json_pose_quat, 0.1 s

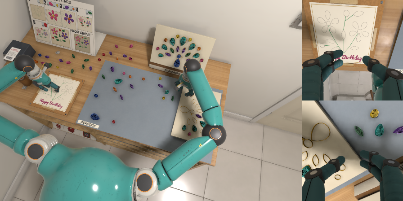R 605 -283 868, 0 0 -100, 54 84 0, 30, tips 0 -25 146, 12 23 147, -12 23 147. L 393 384 911, 1 0 -100, 0 -100 0, 40, tips 0 29 145, 12 -28 147, -12 -28 147. Base. Camera 102 -242 1812, 39 11 -92, 29 -96 1
{"right": {"position": [0.605, -0.283, 0.868], "rotation": [0.002, -0.281, -0.960, -0.002], "gripper": 0.030, "thumb": [0.000, -0.025, 0.146], "index": [0.012, 0.023, 0.147], "middle": [-0.012, 0.023, 0.147]}, "left": {"position": [0.393, 0.384, 0.911], "rotation": [0.001, -1.000, 0.000, -0.004], "gripper": 0.040, "thumb": [0.000, 0.029, 0.145], "index": [0.012, -0.028, 0.147], "middle": [-0.012, -0.028, 0.147]}, "base": [0.000, 0.000, 0.000]}

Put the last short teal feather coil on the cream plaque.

{"right": {"position": [0.601, -0.233, 0.867], "rotation": [0.001, -0.288, -0.958, -0.002], "gripper": 0.031}, "left": {"position": [0.394, 0.384, 0.912], "rotation": [0.001, -1.000, 0.000, -0.005], "thumb": [0.000, 0.030, 0.146]}}
